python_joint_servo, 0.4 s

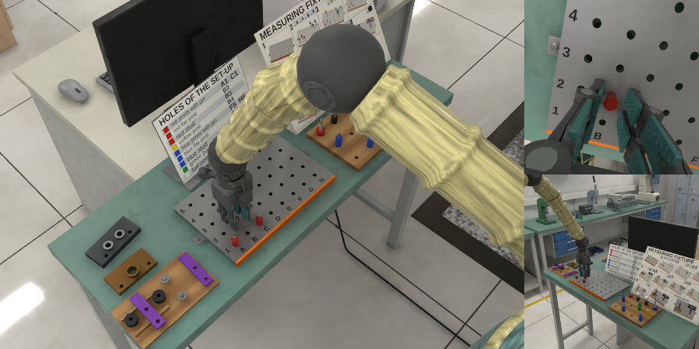R joints 120 -15 1 91 14 -29 -4, 789 -69 53, 1 0 -100, 10 -99 0, 26. Torso joints 767. Camera 136 357 1212, 48 -38 -79, -64 -77 -3
arm.servo_j([2.100, -0.268, 0.014, 1.584, 0.244, -0.504, -0.075])
arm.gripper.move(0.026)
torso.move(0.767)

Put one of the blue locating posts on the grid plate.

arm.servo_j([2.161, -0.181, -0.008, 1.629, 0.208, -0.527, -0.134])
